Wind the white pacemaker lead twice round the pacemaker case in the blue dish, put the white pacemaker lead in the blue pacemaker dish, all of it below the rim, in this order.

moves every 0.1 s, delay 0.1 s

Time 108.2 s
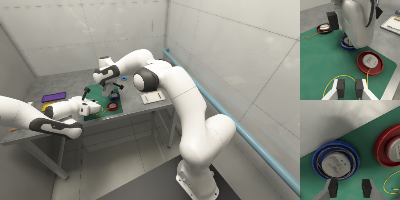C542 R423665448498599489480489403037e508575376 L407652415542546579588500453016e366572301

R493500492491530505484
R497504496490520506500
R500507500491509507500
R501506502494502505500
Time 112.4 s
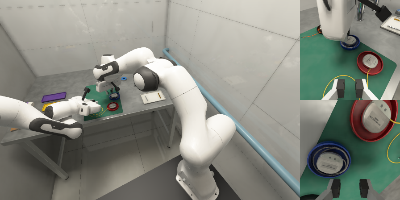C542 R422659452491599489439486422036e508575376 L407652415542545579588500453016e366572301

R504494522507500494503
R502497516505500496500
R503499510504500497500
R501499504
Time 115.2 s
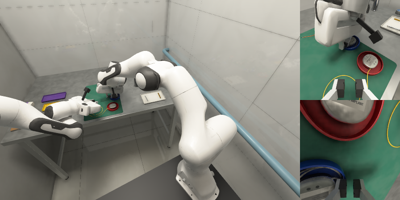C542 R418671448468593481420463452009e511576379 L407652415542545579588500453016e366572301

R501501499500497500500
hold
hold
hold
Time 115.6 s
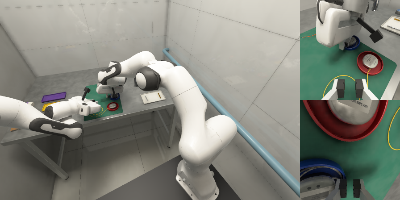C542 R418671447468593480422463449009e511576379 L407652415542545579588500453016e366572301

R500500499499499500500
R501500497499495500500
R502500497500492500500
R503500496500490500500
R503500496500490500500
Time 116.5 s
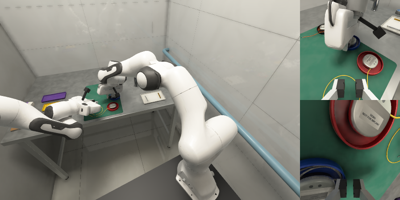C542 R420670445474593473437463432009e511578380 L407652415542545579588500453016e366572301

R503500497499491500500
R504500497499491500500
R504500498500491500500
R503500498500491500500
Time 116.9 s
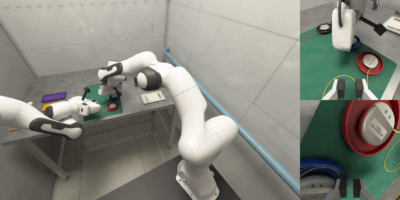C542 R421670444478593469447463424010e512579381 L407652415542545579588500453016e366572301

R502498499
R500495499500498499500
R500490499503499498500
R499487501505500497508
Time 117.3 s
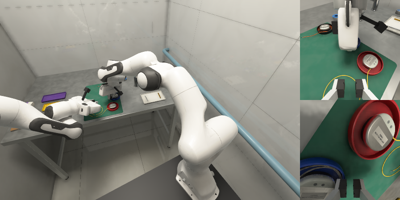C542 R422669443481593468453463420010e512579381 L407652415542545579588500453016e366572301

R500481507509502495500
R502478516512504492519
R503478523512505492500
R504484529511506492511
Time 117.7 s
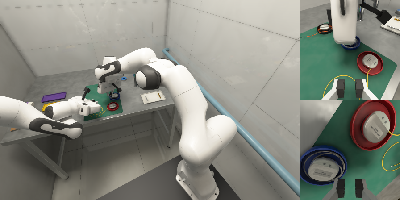C542 R422660448489598483448480417029e510573377 L407652415542545579588500453016e366572301

R505491529510506492500
R501494523509505494503
R501497516506504496500
R502499510504502497500
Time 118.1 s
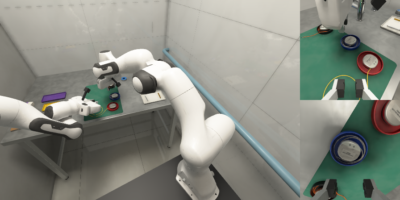C542 R423656458497600497440496420040e507578376 L407652415542545579588500453016e367572301

R500500504
R499500501
hold
hold
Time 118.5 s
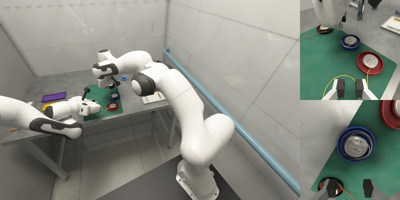C542 R424656461500600500439500421040e506580377 L407652415542545579588500453016e366572301

R498501497498504502500
R495502493495508504500
R491504488492513507500
R488506483490518511500
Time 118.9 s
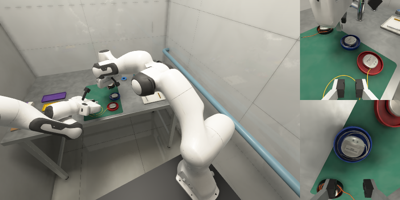C542 R422657459495600495432493427040e507579377 L407652415542545579588500453016e366572301

R487507481489522514500
R486507480490523516500
R486511483491521517500
R489513487492518517500
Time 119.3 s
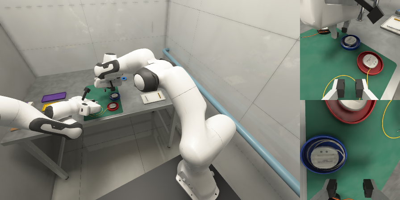C542 R417660452475596486417471452040e510574377 L407652415542545579588500453016e367572301

R494513495495513513500
R498510500498507509500
R499509501499503505500
R501510501
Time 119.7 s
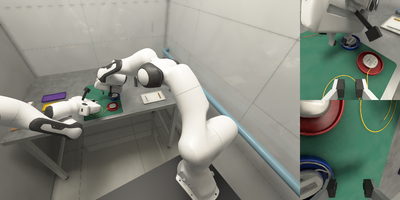C542 R414665448454587485417451472040e513573379 L407652415542545579588500453016e367572301

R499507499
R500504500
R501502501
hold
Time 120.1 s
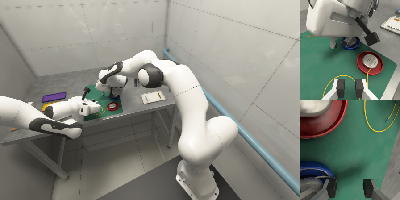C542 R414668448452587485418450473040e513574380 L407652415542545579588500453016e366572301

R500501500
hold
hold
hold
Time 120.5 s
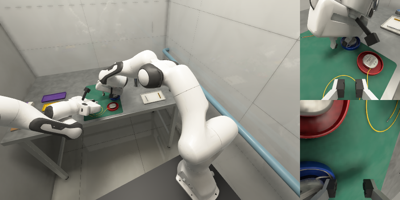C542 R414668448452587485418450473040e513575380 L407652415542545579588500453016e366572301

R499500501500503500500
R498499502500505500500
R498499503500506500500
R498500503500506500500
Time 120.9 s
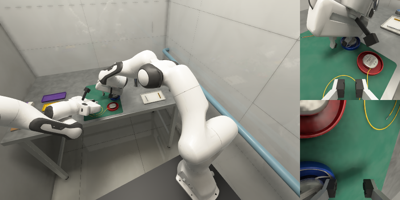C542 R413668449452587487417450476040e513574380 L407652415542545579588500453016e367572301

R498500502500505500500
R498500502500505500500
R499499503500506500500
R499499503500506500500
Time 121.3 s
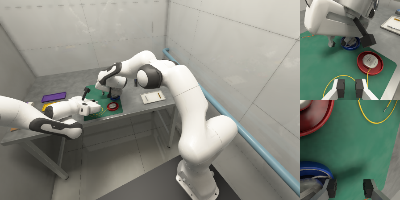C542 R413668450451587491415450484040e512574379 L407652415542545579588500453016e366572301

R498499504500506500500
R498500503500505500500
R499500501501503500500
hold
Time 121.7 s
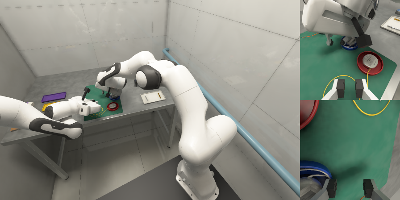C542 R412668452450587495414450492040e511574378 L407652415542545579588500453016e366572301

hold
R500501501
hold
R500499500
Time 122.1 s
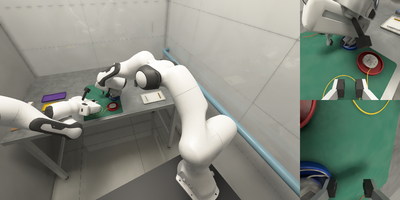C542 R412668452450587496414450492040e511574378 L407652415542545579588500453016e366572301

R500497500
R499493499500499497500
R500490499500497494500
R502485501501493493500
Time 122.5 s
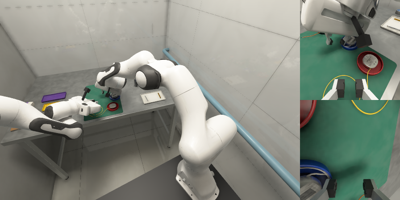C542 R412666452453588495412453491040e510573376 L407652415542545579588500453016e367572301

R506483505501489492500
R508484507501486492500
R508488505502485491500
R509493506503485491500
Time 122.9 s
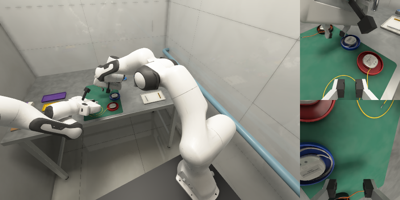C542 R414659454465593490410464474040e510573376 L407652415542545579588500453016e366572301

R508494506503484491500
R509497507503485491500
R508498506503485492500
R508498505504485493500
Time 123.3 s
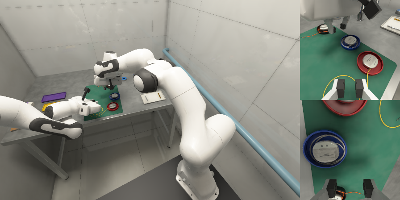C542 R418657456481598489416478451040e508578377 L407652415542545579588500453016e367572301

R508499506505485493500
R508499506506485493500
R507500506506485493500
R507500506506486493500
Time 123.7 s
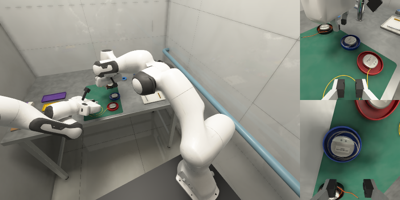C542 R422656459493600494428491431040e506579377 L407652415542545579588500453016e367572301

R507500505505489495500
R504500502503494497500
R501499501501498499500
hold
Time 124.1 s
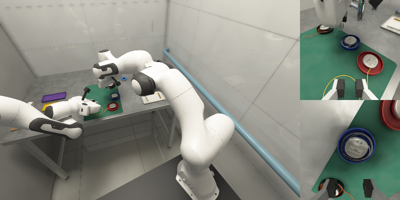C542 R424656461500600500439500421040e506579376 L407652415542545579588500453016e366572301

hold
R503492499500500500515
R507483498500500500530
R511473497
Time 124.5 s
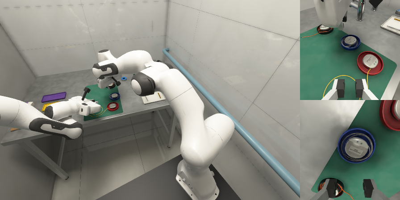C542 R425655461500600500439500421040e506578376 L407652415542545579588500453016e367572301

R514471495
R515473495
R513479496
R507490498
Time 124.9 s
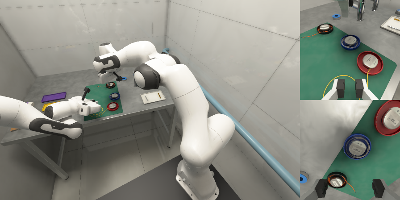C542 R431642459500600501439500421070e512565372 L407652415542545579588500453016e366572301

R502497499
hold
hold
hold
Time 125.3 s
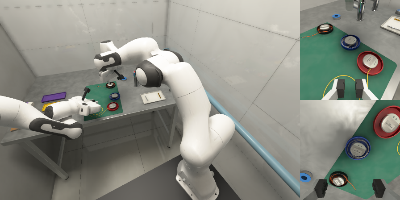C542 R432640458500600500439500421070e512564372 L407652415542545579588500453016e367572301

hold
hold
hold
hold
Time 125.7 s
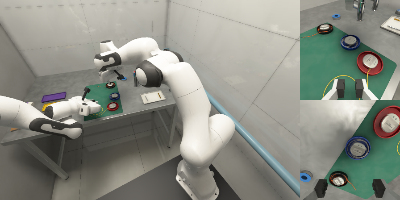C542 R432640458500600500439500421070e512564372 L407652415542545579588500453016e367572301

hold
hold
hold
hold
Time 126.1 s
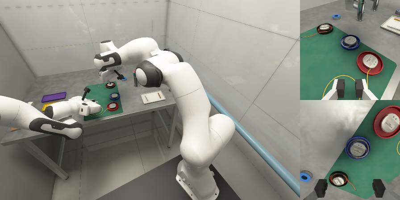C542 R432640458500600500439500421070e512564372 L407652415542545579588500453016e367572301

done
